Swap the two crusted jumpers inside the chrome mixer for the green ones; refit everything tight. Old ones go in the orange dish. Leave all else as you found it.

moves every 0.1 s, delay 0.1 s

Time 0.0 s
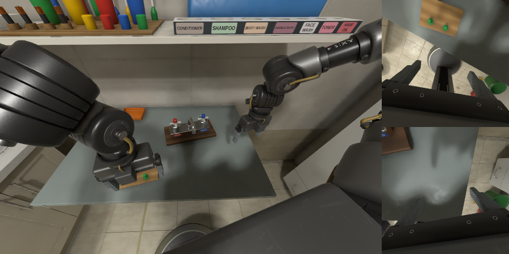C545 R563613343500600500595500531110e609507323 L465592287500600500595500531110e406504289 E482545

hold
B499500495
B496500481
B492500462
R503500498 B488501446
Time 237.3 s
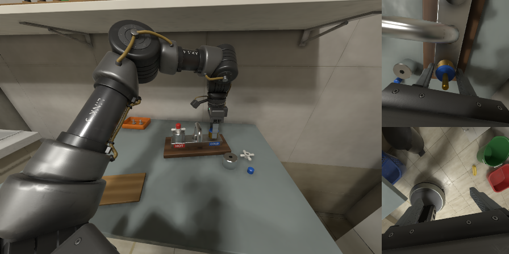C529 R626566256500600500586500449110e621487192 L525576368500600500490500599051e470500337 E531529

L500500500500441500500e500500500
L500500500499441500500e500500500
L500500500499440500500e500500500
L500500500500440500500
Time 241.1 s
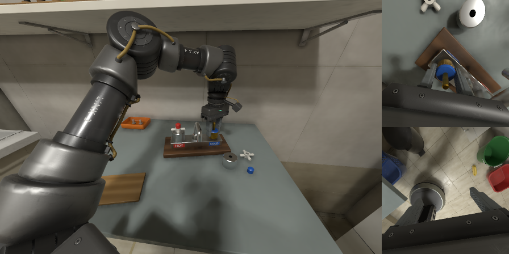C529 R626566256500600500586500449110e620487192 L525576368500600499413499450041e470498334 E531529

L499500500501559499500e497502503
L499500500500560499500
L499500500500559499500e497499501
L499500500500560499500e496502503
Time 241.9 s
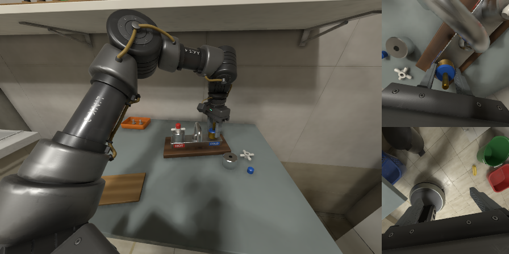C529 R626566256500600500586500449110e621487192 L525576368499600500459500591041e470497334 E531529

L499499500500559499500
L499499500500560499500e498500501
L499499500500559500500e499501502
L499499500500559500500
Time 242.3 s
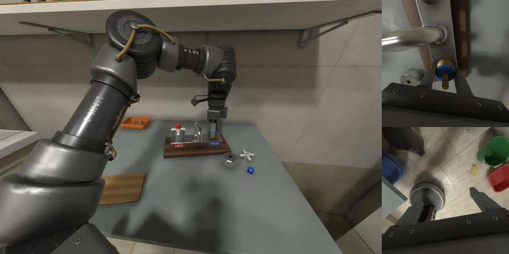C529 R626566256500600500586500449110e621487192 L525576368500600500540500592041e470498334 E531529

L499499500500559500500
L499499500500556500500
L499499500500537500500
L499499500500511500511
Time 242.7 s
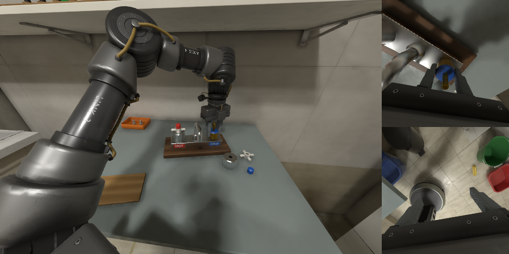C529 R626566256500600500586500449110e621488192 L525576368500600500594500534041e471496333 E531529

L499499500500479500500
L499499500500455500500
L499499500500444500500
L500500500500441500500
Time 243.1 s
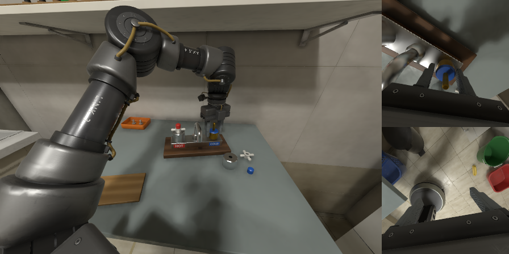C529 R626566256500600500586500449110e621488192 L525576368500600500586500550052e470497333 E531529

L500501500500441500500
L500501500500440500500e499508506
L500500500500441500500e500503502
L500499500500441500500e500501501
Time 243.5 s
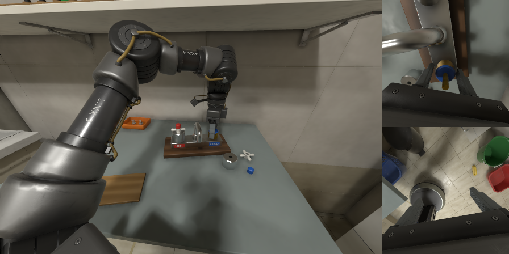C529 R626566256500600500586500449110e621487192 L525576368500600500522500598052e469501337 E531529

L500499499500441500500e500500500
L500501500499440500500e500499499
L500501500499441500500
L500500500500441500500e500499500
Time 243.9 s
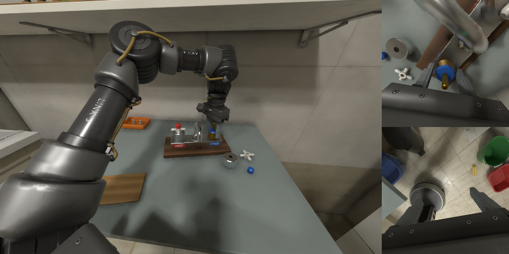C529 R626566256500600500586500449110e621487192 L525576368500600500442500581052e470501337 E531529

L500500500500441500500e500499499
L500499500500440500500e500499498
L500499500500441500500e500500500
L499500500500441500500e500500500
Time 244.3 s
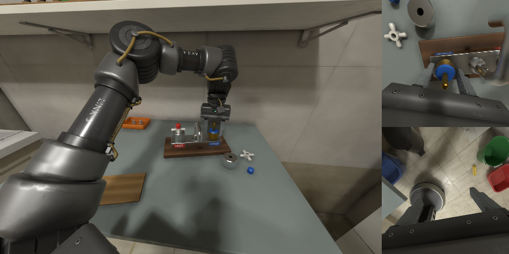C529 R626566256500600500586500449110e621487192 L525576368500600500401500512052e470501337 E531529

L500500500499441500500e500499500
L500500499499441500500e501500499
L500500500500441500500e501500500
L499500500500440500500e500500500
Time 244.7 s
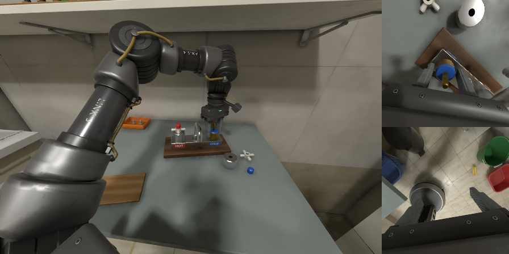C529 R626566256500600500586500449110e621487192 L525576368500600500424500435052e470501337 E531529

L499500500500441500500e500499500
L500500500499441500500e501500500
L500500500499440500500e501500500
L500500500499441500500e500501501
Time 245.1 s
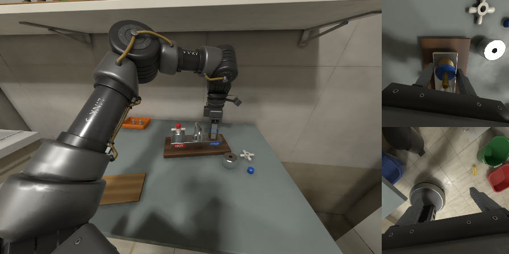C529 R626566256500600500586500449110e621487192 L525576368500600500498500400052e470501337 E531529

L500500499500441500500e500500500
L500500500500445500500
L500499500500464500500
hold
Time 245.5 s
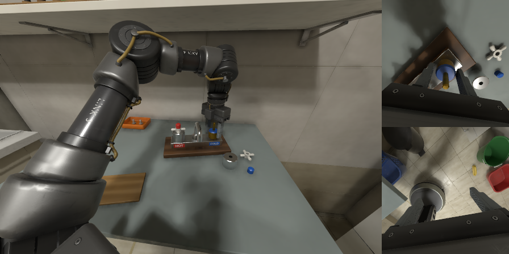C529 R626566256500600500586500449110e621487192 L525576368500600500571500430052e470501337 E531529

L500500500
L500500499500500500476
hold
hold
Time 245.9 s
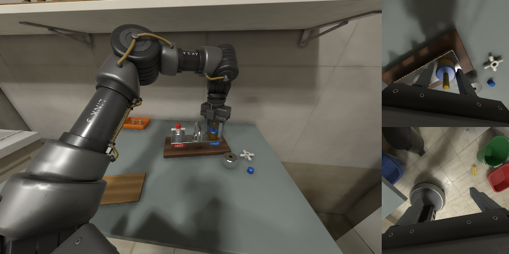C529 R626566256500600500586500449110e621487192 L525576368500600500580500440052e469502338 E531529

hold
hold
hold
L500500500500523500500
L500500500500546500500e501490492
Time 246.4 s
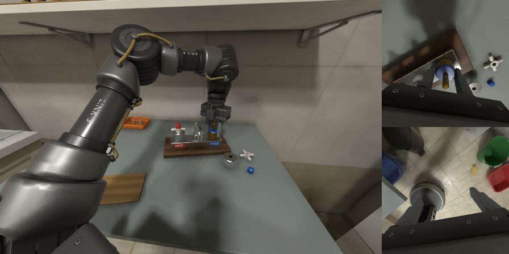C529 R626566256500600500586500449110e621487192 L525576368500600500579500438041e469502338 E531529

L500500500500559500500
L500500500500560500500
L500500500500559500500e500496496
L500500500500559500500e499500499
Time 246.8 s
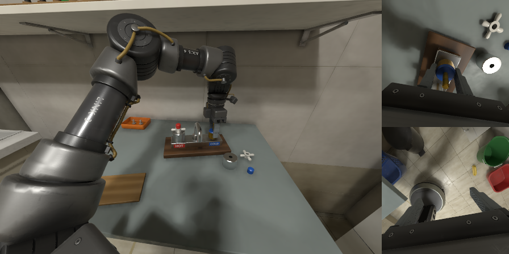C529 R626566256500600500586500449110e621487192 L525576368500600500510500401041e470498335 E531529

L500500500501560500500e499502501
L500500500501560500500
L500500500500559499500e498499500
L500500499500559499500e498501502
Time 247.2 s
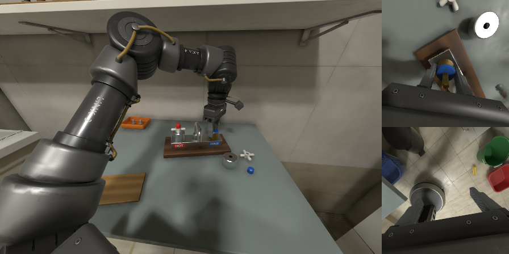C529 R626566256500600500586500449110e621487192 L525576368499600500433499426041e471498334 E531529

L500500499501559499500
L500500499501559499500e498500501
L500500499501559499500e497502503
L499500499500559499500
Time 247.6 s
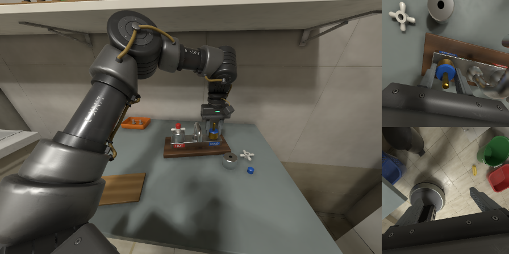C529 R626566256500600500586500449110e621487192 L525576369499600500400499500041e471498334 E531529

L499500499500559499500e497500501
L499500499500559499500e497502503
L499500499500560499500e497502503
L499500499500560499500e498501502
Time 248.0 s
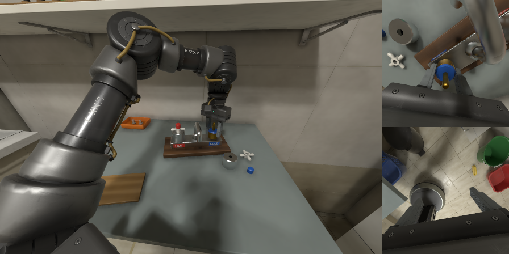C529 R626566256500600500586500449110e621487192 L525576368499600500432499574041e470498334 E531529

L499500499500559499500e497501502
L499500499500559500500e498500501
L498500500500559500500e498500501
L498500500500560500500e498500501
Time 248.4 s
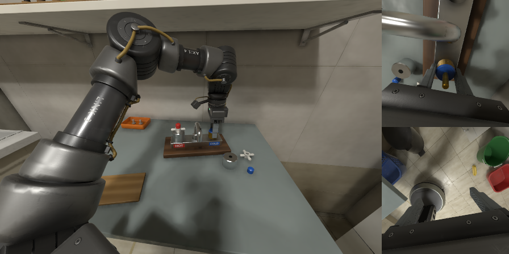C529 R626566256500600500586500449110e621487192 L525576368500600500509500600041e470498334 E531529

L498499500500559500500
L498499500500559500500e499500500
L499499500500559500500
L499499500500555500500
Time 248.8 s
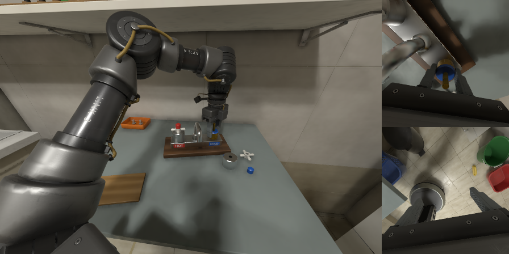C529 R626566256500600500586500449110e621487192 L525576368500600500580500560041e470498334 E531529

L499499500500537500500
L499499501500512500510
L499499501500480500500
L499499501500455500500
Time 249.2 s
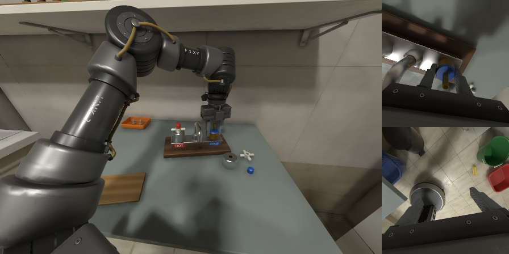C529 R626566256500600500586500449110e621487192 L525576368500600500597500525041e471496333 E531529

L499500500500442500500
L500501500500441500500
L500500500500441500500e498507507
L500500500500440500500
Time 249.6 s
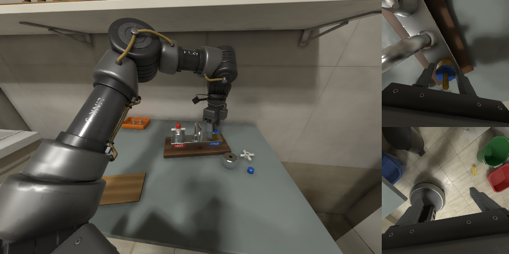C529 R626566256500600500586500449110e621487192 L525576368500600500551500586051e470500336 E531529

L500500500500441500500e500501501
L500500500499441500500e500500499
L500499499499442500500e500498498
L500500499500441500500e500500500
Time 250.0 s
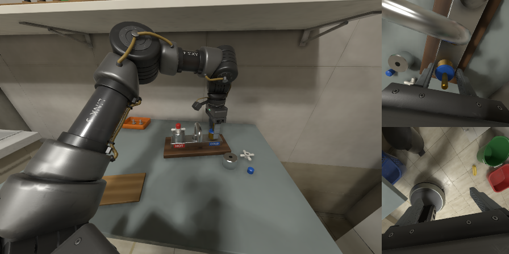C529 R626566256500600500586500449110e621487192 L525576368500600500470500595051e470501337 E531529

L500500500500440500500e500500500
L499500500500440500500e500500500
L500500500500441500500e500499499
L500500500500441500500e501500500
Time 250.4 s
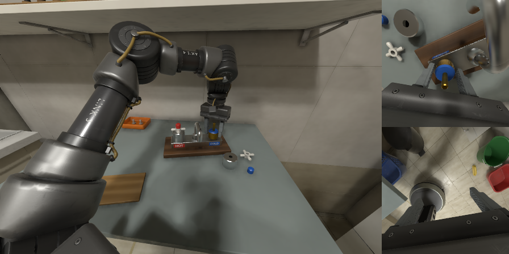C529 R626566256500600500586500449110e621487192 L525576368500600500409500542051e469501337 E531529

L500500500500441500500e501500500
L499500500499441500500e500501501
L500500500499441500500e500500500
L500500500500441500500e501499499
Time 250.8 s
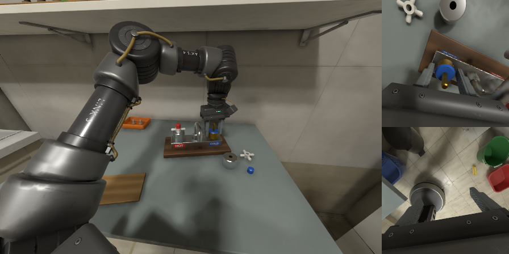C529 R626566256500600500586500449110e621487192 L525576368500600500408500461051e469501337 E531529

L500500500500440500500e501499500
L500500500500441500500e500500500
L500500500499441500500e500500500
L500500500499441500500e501501501
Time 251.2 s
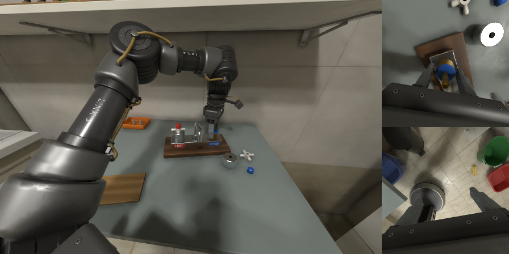C529 R626566256500600500586500449110e621487192 L525576368500600500477500403051e470501337 E531529

L500499500500440500500e500500500
L499500500500440500500e500499499
L500500499500441500500e500500500
L500500500499445500500e500502502
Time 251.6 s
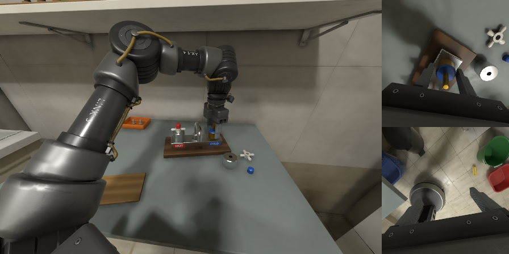C529 R626566256500600500586500449110e621487192 L525576368500600500547500412051e469501337 E531529

L500500500499463500500
hold
L500500500500497500500
L499499500500500500476
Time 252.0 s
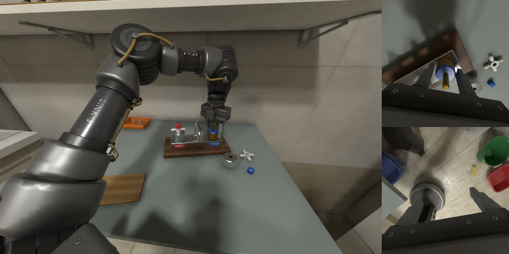C529 R626566256500600500586500449110e621487192 L525577368500600500580500440051e470502338 E531529

hold
hold
hold
hold
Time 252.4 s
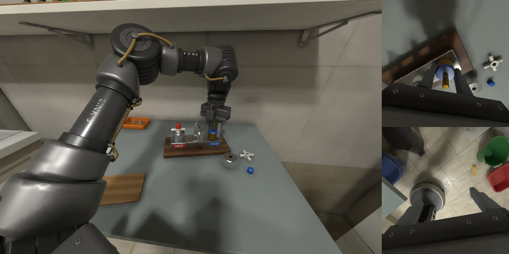C529 R626566256500600500586500449110e621487192 L525576368500600499580500440041e469502338 E531529

hold
L500500500501522500500
L500500500501543500500e501491492
L500500500501555500500
L499500500500555500500
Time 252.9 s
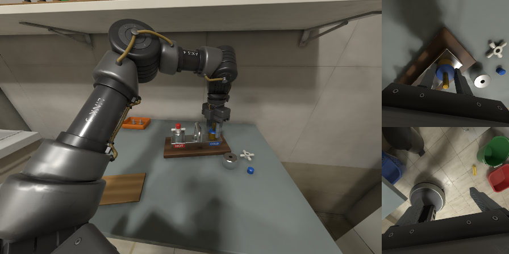C529 R626566256500600500586500449110e621487192 L525576368500600500552500415041e470500337 E531529

L499500500500556500500e500497497
L499500500501555500500e500500500
L500500500501556500500e500501501
L500500500501556500500
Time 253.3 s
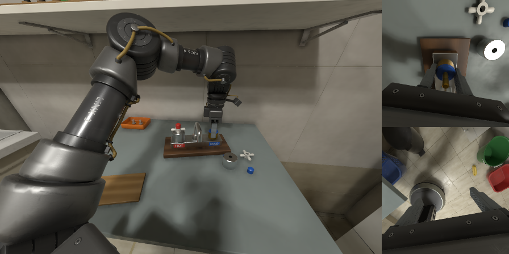C529 R626566256500600500586500449110e621487192 L525576368500600500477500403041e470498335 E531529

L500500500501556500500e499500500
L500500500501556499500e498502502
L500500500501556499500
L499500500501556499500e497500501
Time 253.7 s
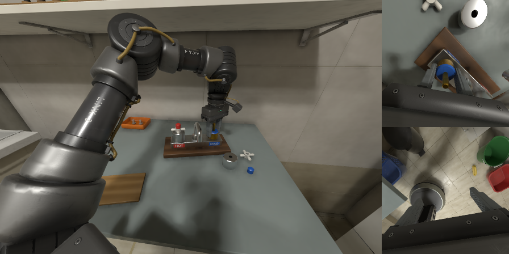C529 R626566256500600500586500449110e621487192 L525576368499600499415499448041e470498335 E531529

L499500499501555499500
L499500499501555499500e496501503
L499500499500556499500e497502503
L499500499500556499500e497502503
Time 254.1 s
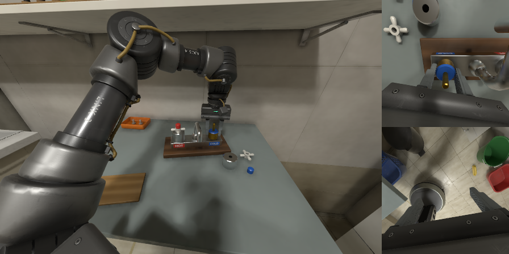C529 R626566256500600500586500449110e621487192 L525576368499600500403499523041e470498334 E531529

L499500499500555499500e497501502
L499500499500555499500e497501502
L499500499500551499500
L499500499500546499500e498501502
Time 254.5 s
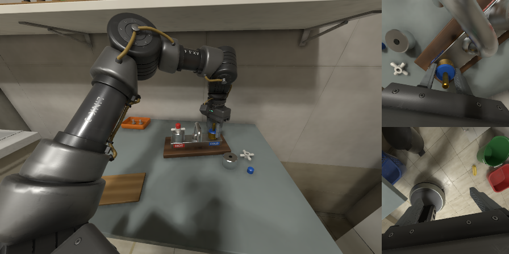C529 R626566256500600500586500449110e621487192 L525576368500600501446499584041e470498335 E531529

L499500500499541500500
L499500500499537500500e499500501
L499500500500533500500e498501502
L499500500500530500500
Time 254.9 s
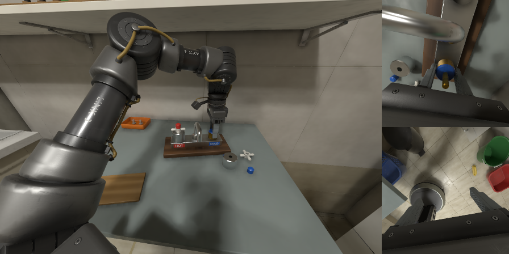C529 R626566256500600500586500449110e621488192 L525577369500600500498500600041e470498335 E531529

L499500500500527500500
L499500500500524500500
L500500500500517500500
hold
